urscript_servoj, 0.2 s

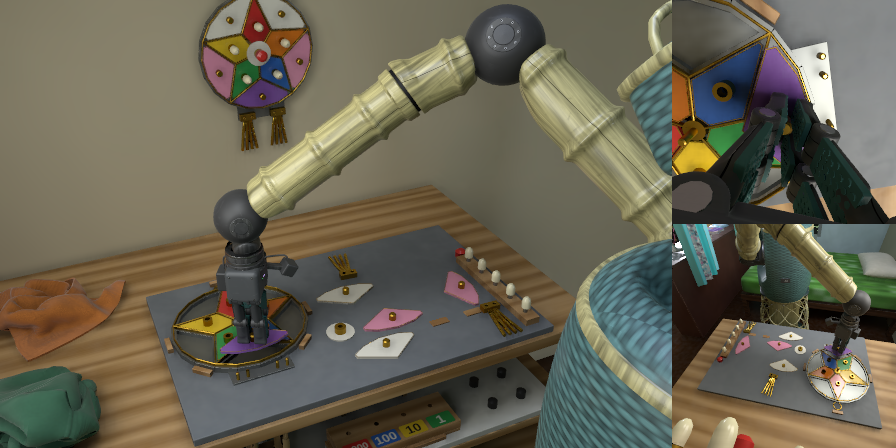R joints 129 -7 47 89 -38 -55 14, 686 228 855, -1 0 -100, -75 66 1, 7. Torso joints 487. Camera -221 667 1626, 72 -49 -49, -58 -81 -3
servoj([2.2578, -0.1308, 0.8215, 1.5552, -0.6647, -0.9542, 0.2481])
rq_move(238)
set_torso([0.487])

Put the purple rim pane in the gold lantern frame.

servoj([2.2492, -0.1371, 0.8123, 1.5583, -0.6688, -0.9380, 0.2510])
rq_move(255)
